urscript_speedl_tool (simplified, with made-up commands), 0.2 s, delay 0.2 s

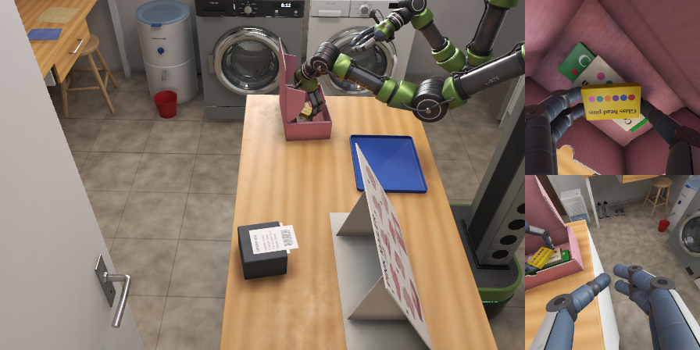R 333 852 1556, -75 64 16, 21 0 98, 4, tips 0 -11 146, 12 10 147, -12 10 146. L 142 978 1358, 0 100 0, -70 0 72, 67, tips 0 42 145, 12 -44 147, -12 -41 147. Base. Camera 1025, 0 69 72, 100 0 0

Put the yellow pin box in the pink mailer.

right: speedl(in_tool([0.000, 0.000, 0.000, 0.00, 0.00, 0.00]), a=5)
right: rq_move(247)
right: set_thumb([0.000, 0.000, 0.000])
right: set_index([0.000, 0.000, 0.000])
right: set_middle([0.000, 0.000, 0.000])
left: speedl(in_tool([0.000, 0.000, 0.000, 0.00, 0.00, 0.00]), a=5)
left: rq_move(100)
left: set_thumb([0.000, 0.021, 0.000])
left: set_index([0.000, -0.015, 0.001])
left: set_middle([0.000, -0.016, 0.002])
set_base([0.000, 0.000, 0.00])
